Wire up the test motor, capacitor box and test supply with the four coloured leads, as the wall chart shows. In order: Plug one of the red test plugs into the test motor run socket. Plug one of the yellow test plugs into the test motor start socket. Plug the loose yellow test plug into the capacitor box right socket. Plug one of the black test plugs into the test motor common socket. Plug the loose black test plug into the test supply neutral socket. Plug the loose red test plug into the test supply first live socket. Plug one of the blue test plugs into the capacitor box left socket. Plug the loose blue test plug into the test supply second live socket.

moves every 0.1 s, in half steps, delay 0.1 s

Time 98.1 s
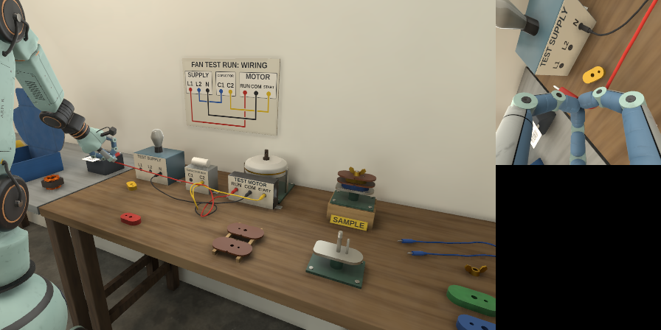C520 R375596505529576558466565432001t500494630i510503633m492504633e374486405

R517588569
R527576561
R526556548
R521540537
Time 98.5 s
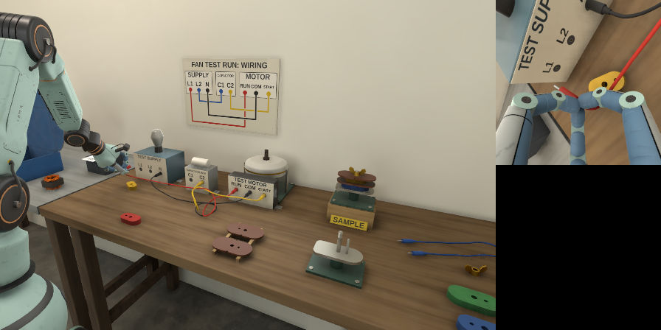C520 R378614519528576559467565431001t500494630i510503633m492504633e371496428

R511520519
R504506505
hold
hold
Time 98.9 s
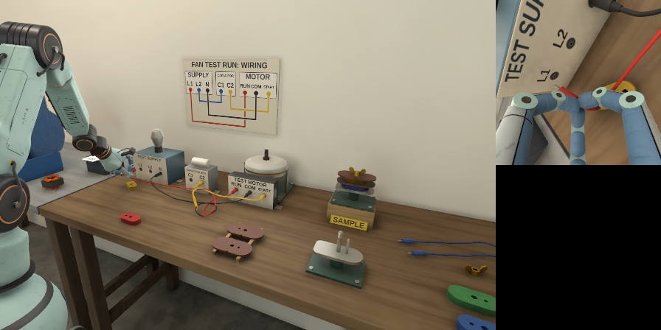C520 R380617523528576559467565432001t500494630i510503633m492504633e372500434

hold
hold
R502500501499502502500
R503498502494508501500
R504496505491514503500
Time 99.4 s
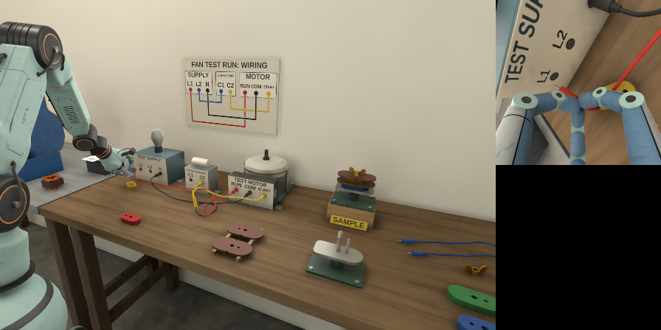C520 R381617523528576558466564432001t500494630i510503633m492504633e372500434

R502496504492514505500
R502496504492512505500
R504496505493512503500
R503498507493510503500
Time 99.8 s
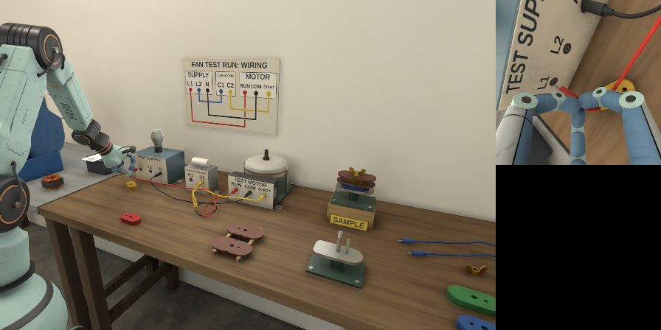C520 R381617523531581550457559432001t500494630i510503633m492504633e372500434

R501500506496506502500
R501500506497504501500
R499502504
R499504504
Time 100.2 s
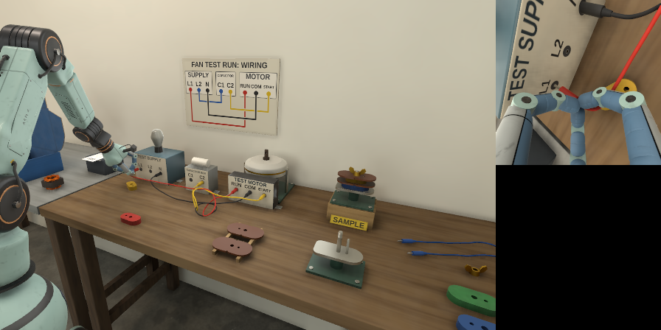C520 R382617525533582546454557432001t500494630i510503633m492504633e371501436

R499504504
R499504504
R498506506
R498504506
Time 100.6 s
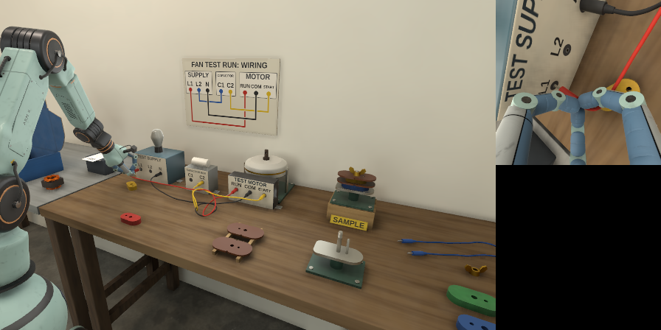C520 R382618525533582546454557432001t500494630i510503633m492504633e371502437

R501500506
R504498505
R506498506
R505498508
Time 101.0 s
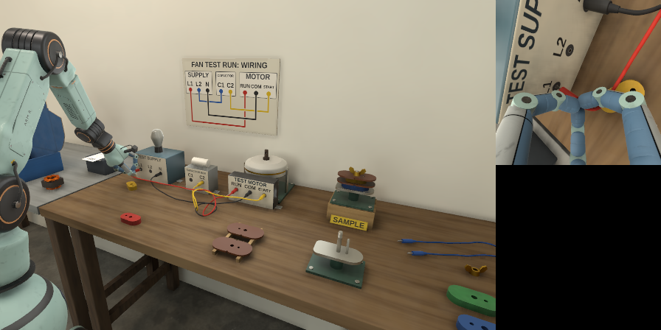C520 R382618527533582546454557432001t500494630i510503633m492504633e371503438

hold
hold
Rt500506496i484493488m515492488
R502500504504500498500i484493487m515491487
R503500507510500495500i483493487
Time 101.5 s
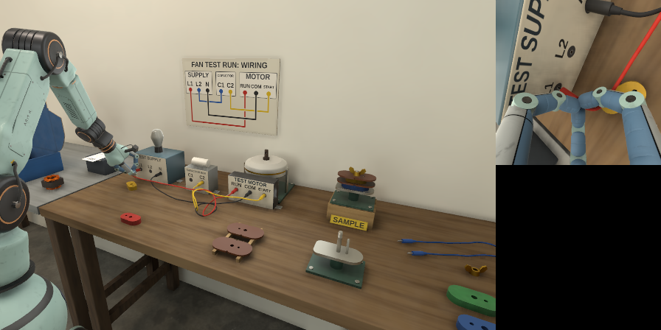C520 R382618527533582546454557432001t500494630i510503633m492504633e371503438

R505500508513498494500
R505500510513498494500t500506496
R504500512
R506500513504500498500t500506496
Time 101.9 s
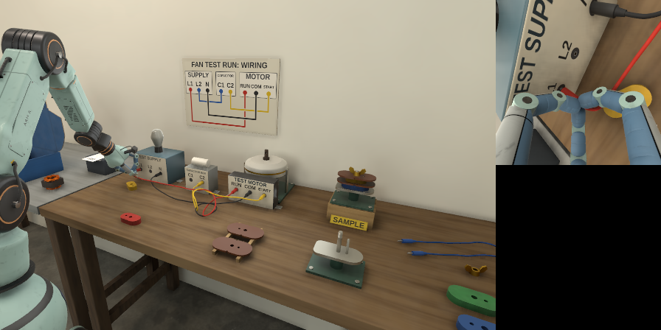C520 R383617528535577553457563436001t500495629i510503633m492505633e371503438

R507500514m516490487
R508498517
hold
R508500513
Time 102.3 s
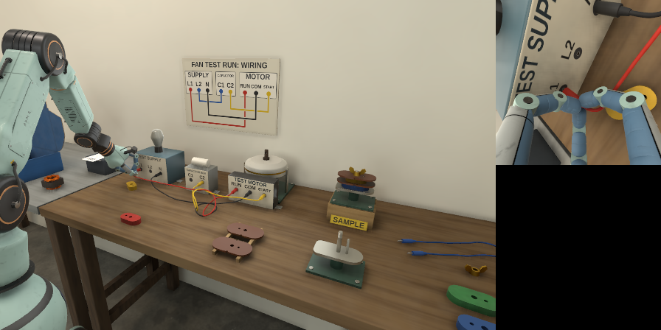C520 R383617529536576554457565437001t500495629i511504634m492506632e371503439

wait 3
R506500509
R505500510
R506500513
R508500517
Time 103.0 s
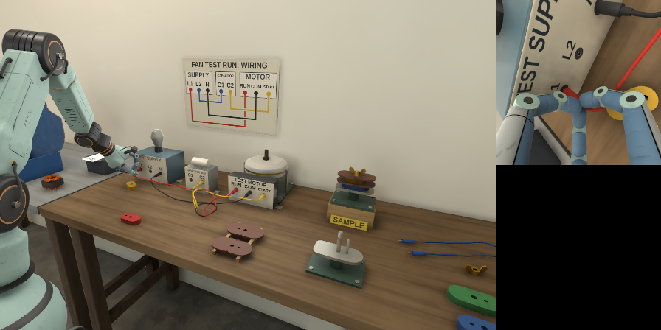C520 R383617529536576554457565437001t500496629i511504634m492506632e371503439

R511500519
R512500522i481491485
R512498525
R512500525
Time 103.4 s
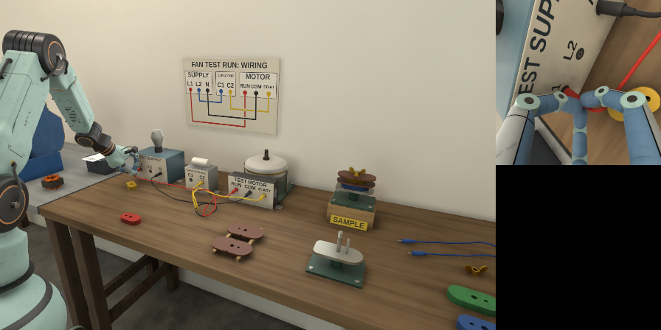C520 R383617530536576554457565437001t500496629i512505634m493507632e371504439

hold
hold
hold
hold
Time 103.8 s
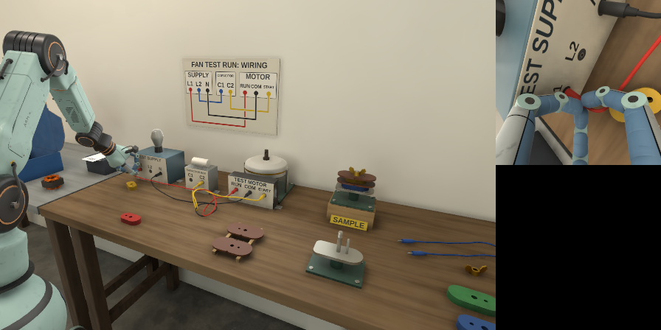C520 R383617530536576554457564437002t500497629i512506635m493508632e371504440

hold
R502502504500500500500
hold
hold
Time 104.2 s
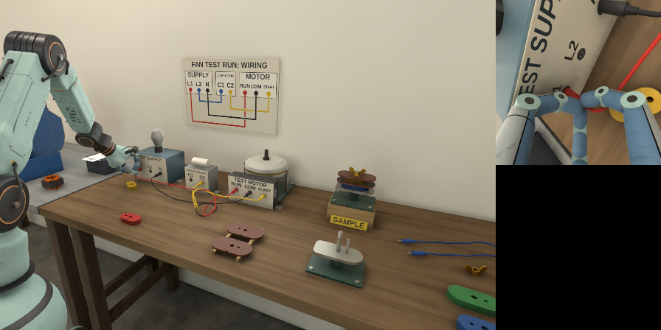C520 R383618530536577553457564437001t500496629i511504634m493506632e371504440

Rt500505496
hold
R504500505t500503497i483493487m513490490
R502500501t500495500i492498492m504496495
R501500498t500486504i503504497m493502500
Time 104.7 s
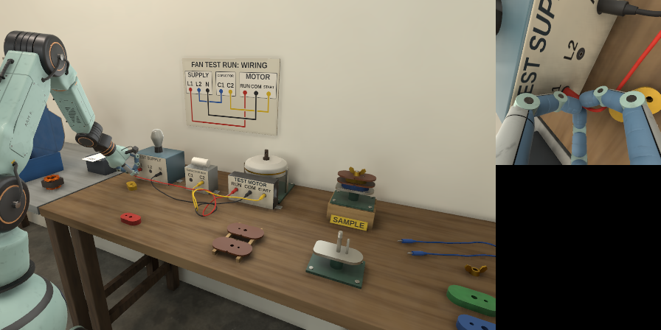C520 R383618530536577553457564437001t500496629i511504635m492506632e371504439

R499498494t500484504i507507498m489505500
R492488483t500488503i508508500m489506501
R485474469i508507501m494504501
R486452455m498501501
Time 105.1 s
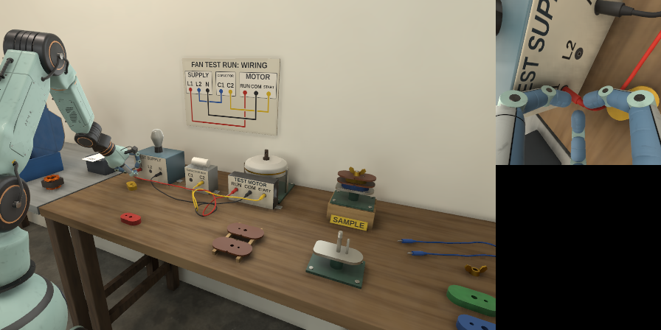C520 R383617529536576554457565437022t500480633i516508632m484509632e371503438

R490428446i501500500
R499422442499514502500
R510434444499540502500i498498500
R517450449497562501500
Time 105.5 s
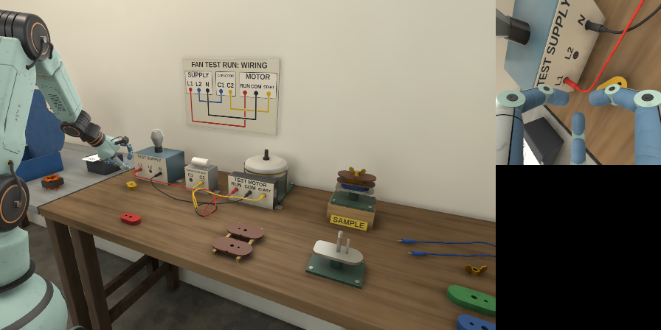C520 R381603518538576553455565439027t500479633i520512632m482511633e371494424

R522464455496572502500
R526474460498574503500
R531480463498574503500
R537484465496574502500
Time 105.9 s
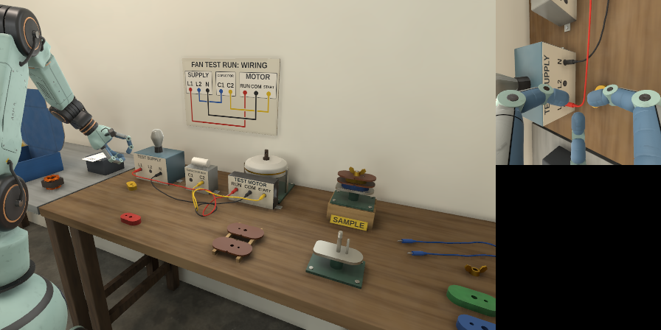C520 R386594507556578528430563467026t500479633i518510632m482510633e369492422

R542488468497574501500
R546492470499574502500
R552494472501574503500
R551494473499568502500
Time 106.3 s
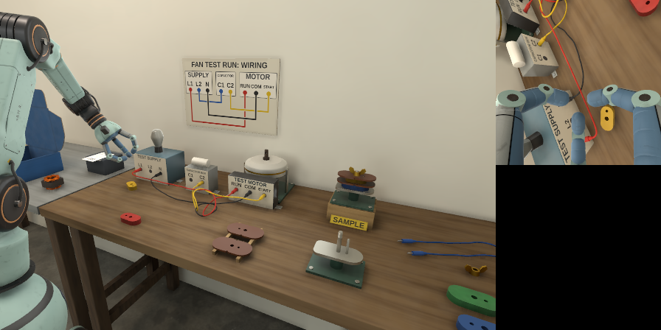C520 R394591498561579494422561509026t500479633i518510632m482510633e370496428

R549496477499560502500
R541498481500550500500
R531498485500538500500
R520498491500524500500
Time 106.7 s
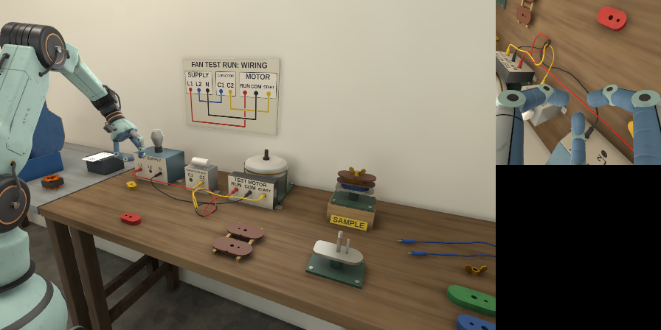C520 R404591492551580468433560543026t500479633i518510632m482510633e375500434

R509500497500510500500
hold
hold
hold
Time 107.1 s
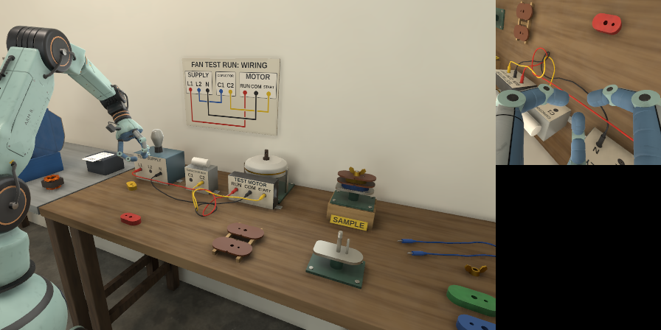C520 R407590491547580462438560550026t500479633i518510632m482510633e376501436

B500499500
B500497500
B500495500
B501492500
B501490500
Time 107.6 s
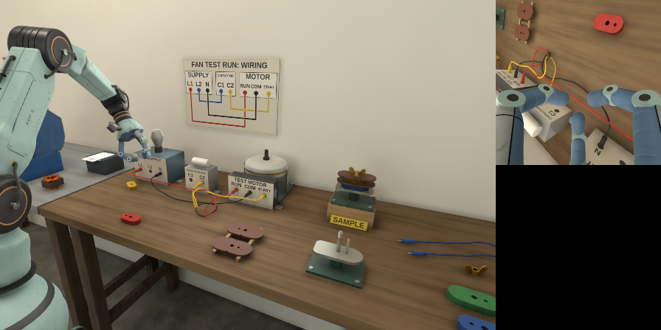C520 R408590490547580462438560550026t500479633i518510632m482510633e377501435

B501488500
B501486500
B501483500
B502481500
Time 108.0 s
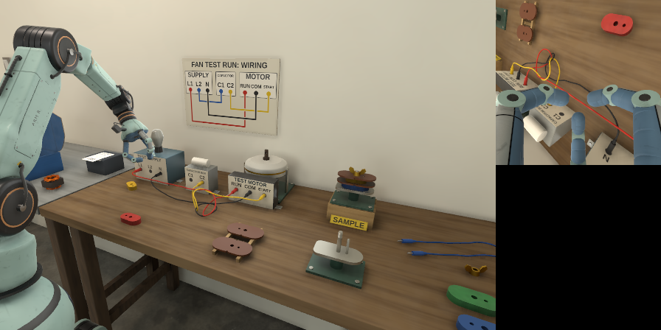C520 R413590488547580462438560550026t500479633i518510632m482510633e382501433

B502480500
B502478500
B502476500
B502474500
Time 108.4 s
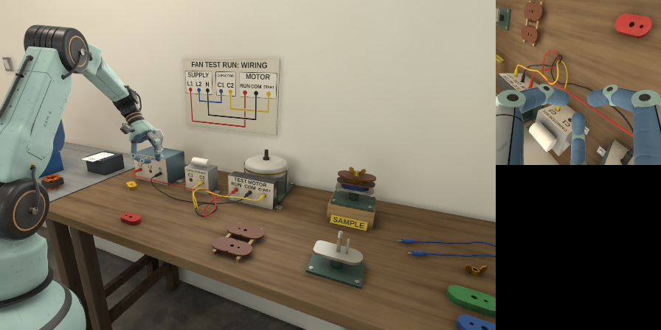C520 R422590485547580462438560550026t500479633i518510632m482510633e390501430

B502473500
B502471500
B502469500
B503468500
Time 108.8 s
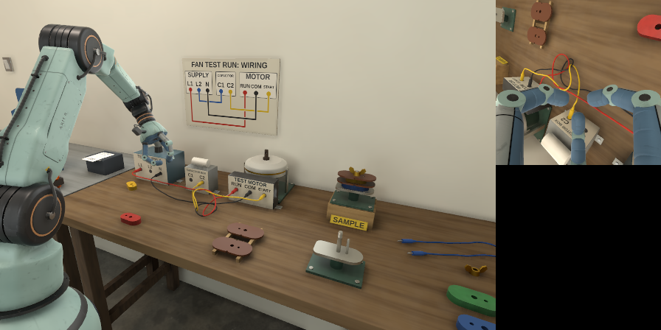C520 R434590481547580462438560550026t500479633i518510632m482510633e402501426

B503467500
B503466500
B503464500
B503463500
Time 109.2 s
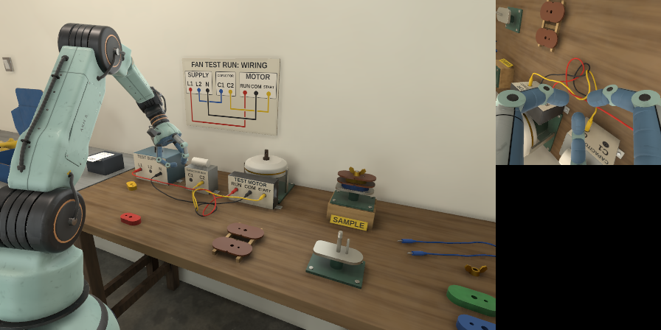C520 R447590475547580462438560550026t500479633i518510632m482510633e415501421

B503462500
B503461500
B503460500
B503460500
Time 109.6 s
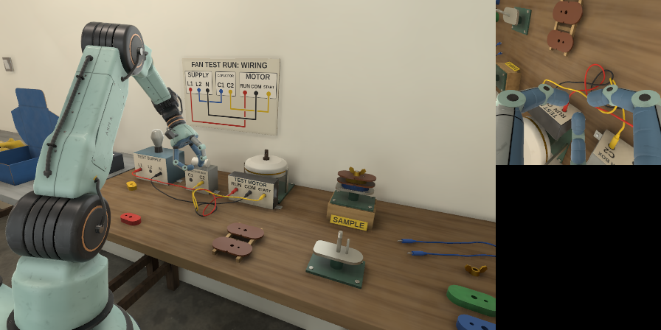C520 R463590469547580462438560550026t500479633i518510632m482510633e430501415

B503460500
B503460500
B503460500
B504459500
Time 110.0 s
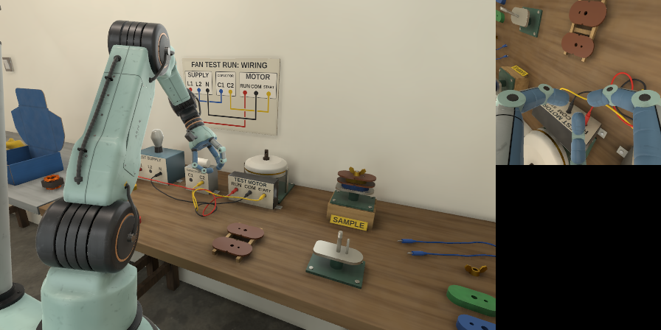C520 R480590463547580462438560550026t500479633i518510632m482510633e447501409

B504460500
B503461500
B503461500
B503461500
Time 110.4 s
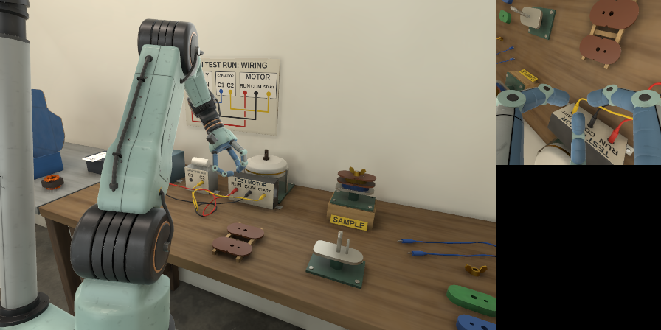C520 R496590457547580462438560550026t500479633i518510632m482510633e464501402

R500500500 B503461500
B503461500
B503463500
B503464500
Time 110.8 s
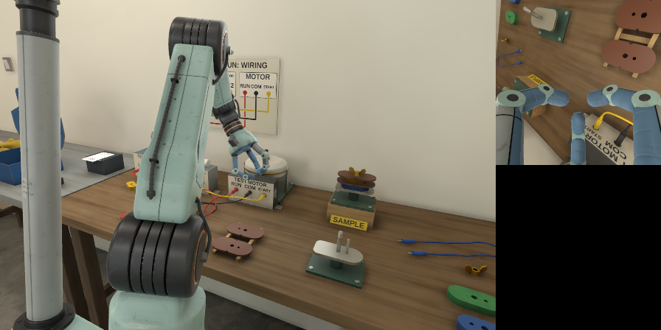C520 R512590451547580463438560550026t500479633i518510632m482510633e479501396

B503465500
B503466500
B502468500
B502469500
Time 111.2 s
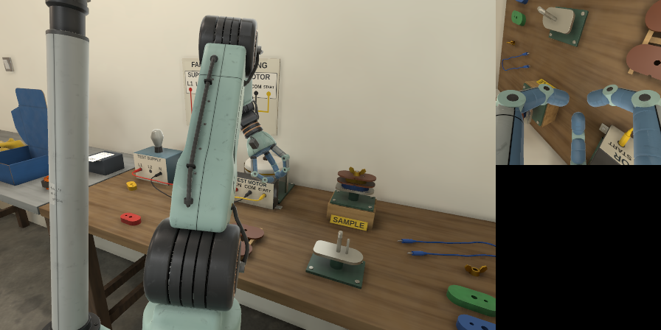C520 R526590445547580462438560550026t500479633i518510632m482510633e494501391

B502471500
B502472500
B502474500
B502475500
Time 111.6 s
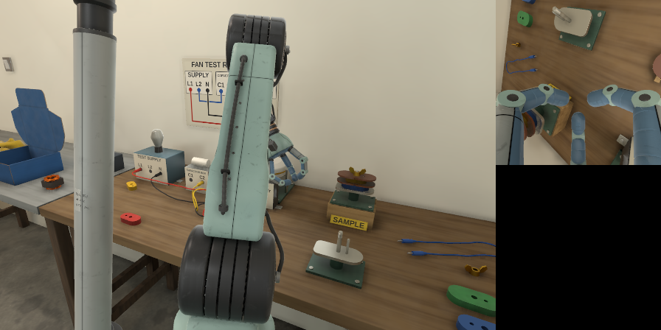C520 R538590441547580462438560550026t500479633i518510632m482510633e506501386

B502477500
B502479500
B502481500
B502483500
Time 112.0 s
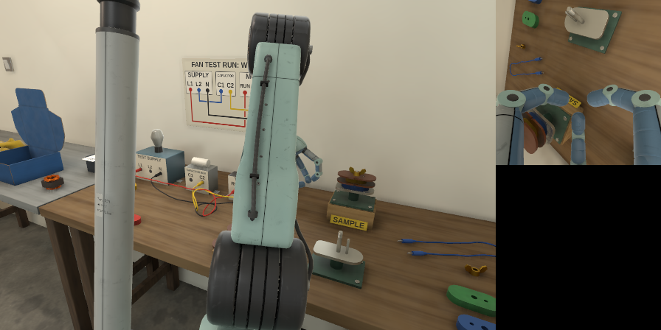C520 R547590437547580462438560550026t500479633i518510632m482510633e515501382

B501485500
B501488500
B501490500
B500492500
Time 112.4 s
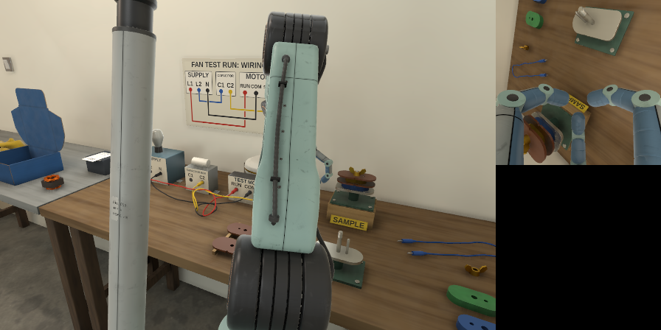C520 R553590435547580463438560550026t500479633i518510632m482510633e521501380

B500494500
B500496500
hold
hold
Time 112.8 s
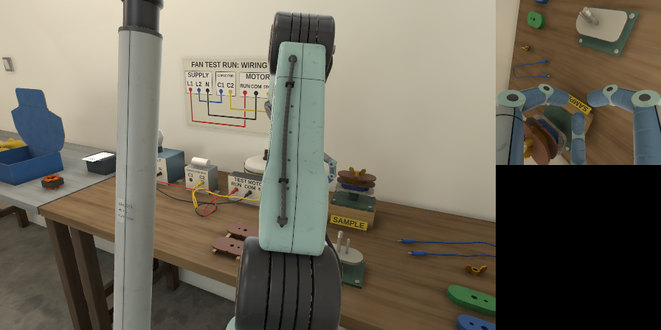C520 R555590434547580463438560550026t500479633i518510632m482510633e524501379

hold
R512500493500514500500
R528500487500530500500
R544498481502548501500
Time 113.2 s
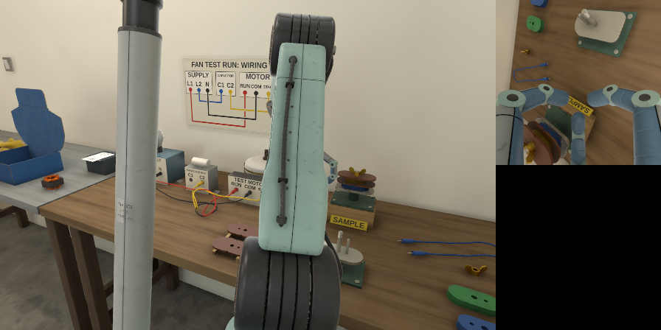C520 R556590433544580459441560554026t500479633i518510632m482510633e525502379

R553498477502560501500
R562500474502568501500
R569500471502574501500
R572500466502576501500
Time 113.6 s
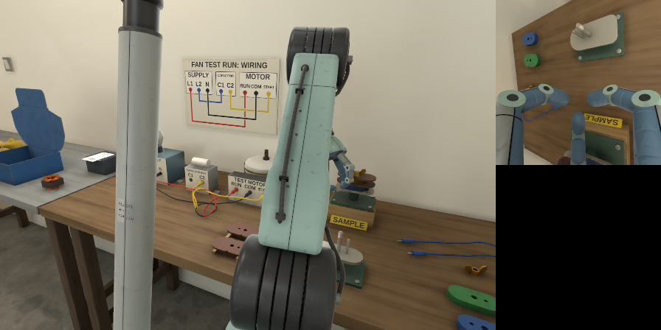C520 R568590427521581445472559576026t500479633i518510632m482510633e533506383

R572500466502574501500
R572500466502576501500
R571504468503574499500
R573506469503574499500
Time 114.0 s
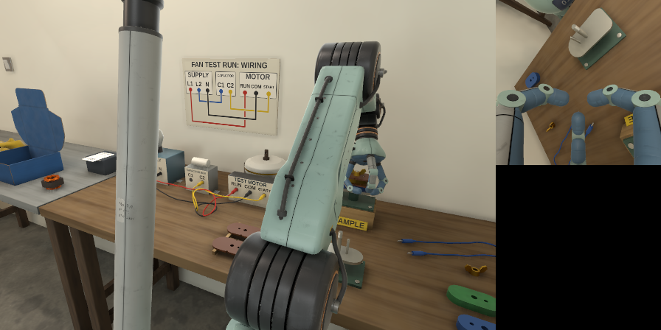C520 R582590420487582444518558580026t500479633i518510632m482510633e547512383

R576506468503574499500
R578512467501576498500
R576516471501574498500
R579524477502574497500
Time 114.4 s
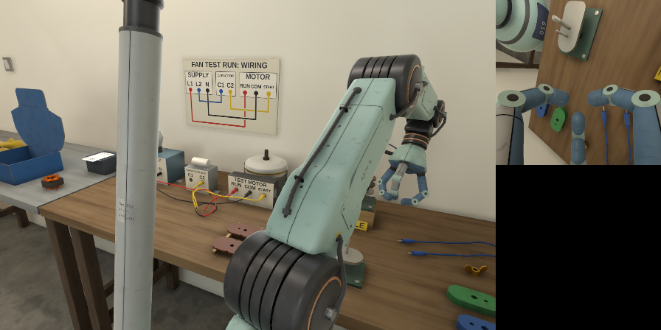C520 R598592413460582460559557558026t500479633i518510632m482510633e562517379

R584534481502574497500
R588548486501574498500
R588564490501572498500
R572580496501554498500
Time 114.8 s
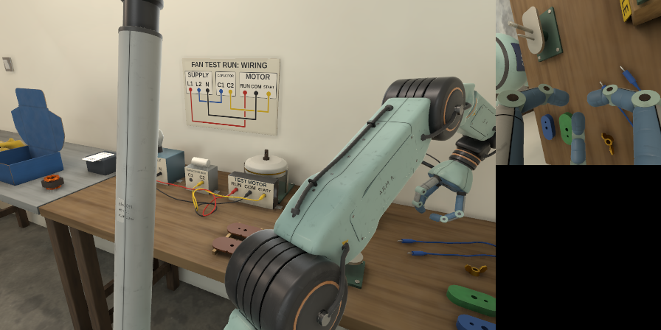C520 R616601410446583488581556518026t500479633i518510632m482510633e577526372

R549586501502532497500
R521578504501514498500
R502558504
R496532502
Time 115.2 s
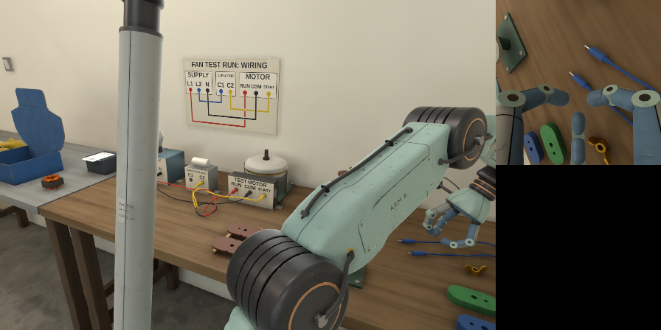C520 R625618410445583500583555500026t500479633i518510632m482510633e587537370

R497512501
hold
R500500500
R498500499
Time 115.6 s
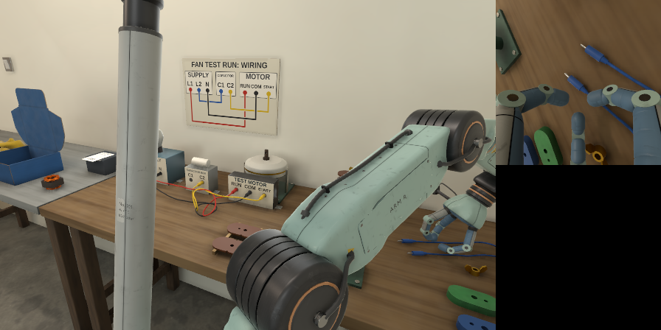C520 R624621410445584500584555500026t500479633i518510632m482510633e587539370

R490510501
R482518502501500498500
R479522503
R480522501
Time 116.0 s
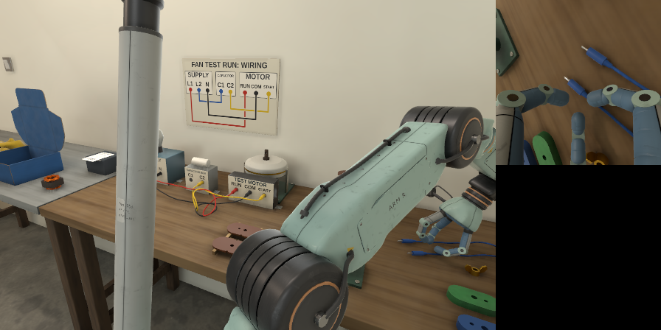C520 R622623411446584500584554500026t500479633i518510632m482510633e586537371

R486522500
R490522501
R496518499
R500514500
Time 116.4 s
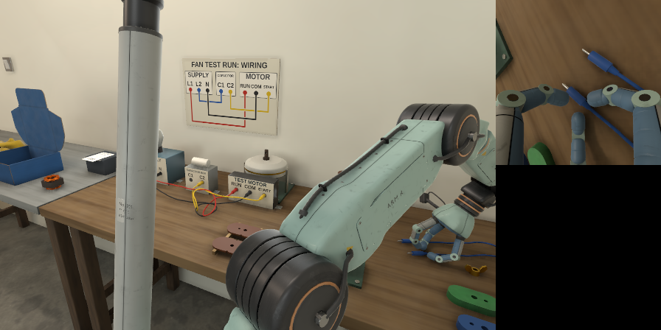C520 R619628411446584500584554500026t500479633i518510632m482510633e585536372

R500512500
R500510500
hold
Rt500505500i496499501m504500501
Rm504500501
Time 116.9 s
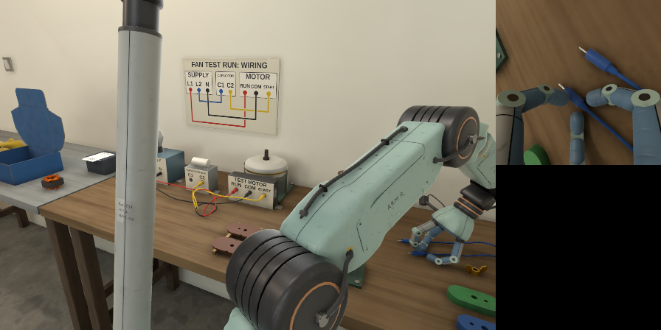C520 R619629411446584500584554500025t500479633i518509632m482508632e585537372

R497508501t500505500i496499501m504500501
Rt500504500i495499501m505499501
Rt500499500i495499500
Ri495499500m505499500
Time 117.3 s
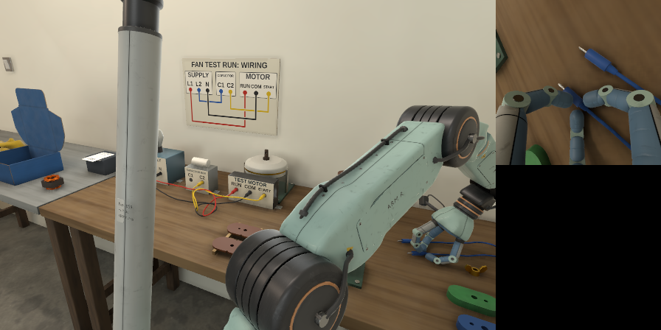C520 R619630411446584500584554500016t500484633i514507633m485506632e585537372

Ri495498500m505499500
Ri498500500m505499500
Ri500501500m503501500
Rt500503499i497500498m503501498
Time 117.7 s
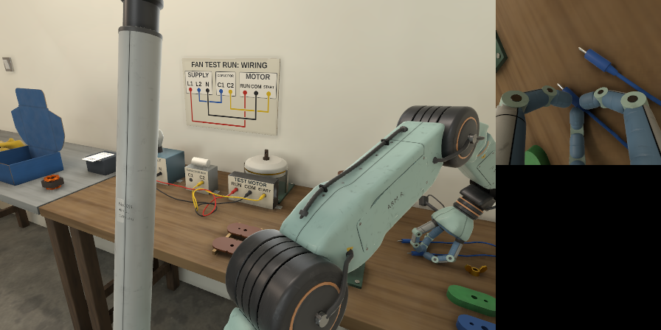C520 R619630411446584500584554500010t500482633i510505633m489504633e585537372

Rt500504498i495499497m505499497
hold
Ri495498497m505499497
Rt500501500
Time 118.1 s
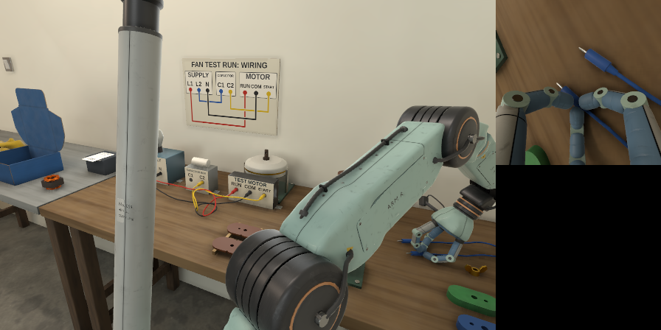C520 R619630411446584500584554500008t500485631i509504632m490504632e585537372

Ri496499498
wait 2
R500498500500500500500i494499496m506499496
R500486500t500502500i492497495m508498495
R502466501501500498500t500503499i491497494m508497494
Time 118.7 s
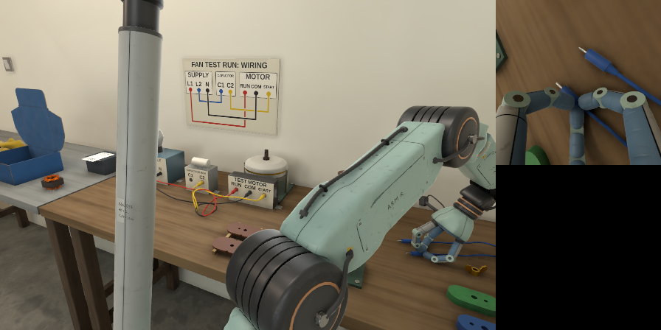C520 R619630411446584500584554500007t500486630i509504632m490504632e585537372

R505446503t500505498i490496494m510496494
R510424507t500505498i490496493m511496493
R515402510499504502500t500505498i489495492m512496492
R519386515499520502500t500505498i487494491m513495491
